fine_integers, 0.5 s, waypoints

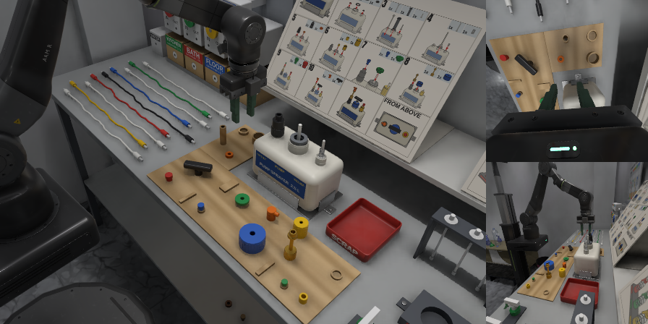R 585 -174 937, 0 0 -100, 99 -12 0, 38. Base. Camera -49 -762 1510, 56 52 -65, 69 -73 1
58494,-17350,93713,-23530,-20814,43,3821,0,0,0

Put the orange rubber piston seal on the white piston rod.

57199,-13667,83592,-21234,-23150,66,3821,-1,2,1
